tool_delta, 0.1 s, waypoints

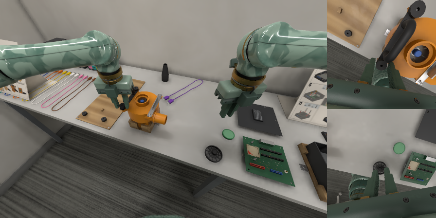R 210 311 262, 2 100 0, 99 -2 17, 14. L -162 343 332, -1 100 0, 100 1 -3, 29. Base. Head 0 48. Camera 1291, 0 74 67, 100 0 0

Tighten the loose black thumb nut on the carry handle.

R500499501500500499500 L499500500500500453500 B500500501 E497499
